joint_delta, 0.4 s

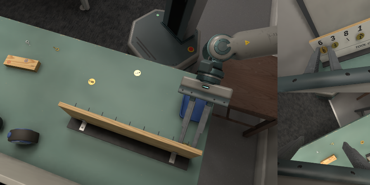R joints 112 5 -92 68 -69 97 -116, 641 49 220, 0 0 -100, 0 100 0, 128. L joints 80 94 -92 123 16 -64 -103, 565 677 89, 74 53 -41, 50 -84 -19, 24. Torso joints 566. Camera 724 662 620, -23 -31 -92, -82 58 1

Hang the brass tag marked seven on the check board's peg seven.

L499504500508499497502515
